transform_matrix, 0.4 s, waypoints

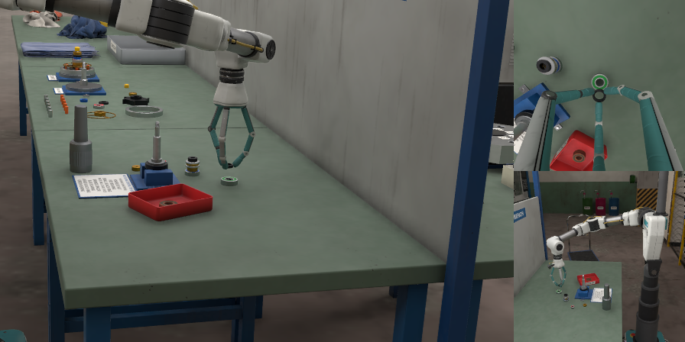R 629 -47 58, 0 0 -100, 43 -90 0, 24, tips 0 -18 199, 16 8 199, -17 8 199. Base. Camera -57 -1966 610, 36 89 -27, 93 -36 5
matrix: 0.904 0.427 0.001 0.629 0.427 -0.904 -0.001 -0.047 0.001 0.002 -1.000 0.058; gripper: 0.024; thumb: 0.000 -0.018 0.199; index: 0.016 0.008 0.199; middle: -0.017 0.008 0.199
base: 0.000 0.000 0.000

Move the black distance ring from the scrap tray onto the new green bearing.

matrix: 0.904 0.427 0.002 0.640 0.427 -0.904 -0.001 -0.034 0.001 0.002 -1.000 0.034; gripper: 0.009; thumb: 0.000 -0.016 0.198; index: 0.013 0.007 0.198; middle: -0.013 0.006 0.198
